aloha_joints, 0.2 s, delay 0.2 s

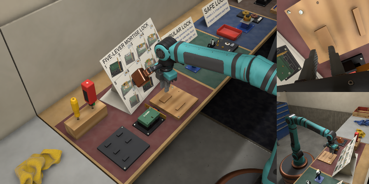R joints 4 1 102 1 77 -77, 657 -41 86, 0 1 -100, -95 30 0, 23. Base. Camera 143 779 1014, 45 -55 -70, -79 -62 -3
[0.072, 0.010, 1.789, 0.010, 1.341, -1.343, 0.20, 0.000, 0.000, 0.000]

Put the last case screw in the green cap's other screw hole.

[0.192, 0.035, 1.793, 0.000, 1.309, -1.524, 0.20, 0.000, 0.000, 0.000]
